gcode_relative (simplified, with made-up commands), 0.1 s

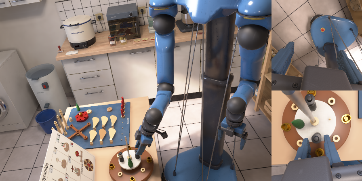R 510 -105 125, 30 -30 -90, -65 -76 4, 32. L 220 235 126, 0 0 -100, 0 -100 0, 94. Base. Camera 1005 470 1008, -56 -60 -57, -65 75 -14

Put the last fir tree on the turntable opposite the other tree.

T1 G91 G1 X-6.3 Y-0.5 Z7.4 A0.0 B0.0 C0.0 S45.7
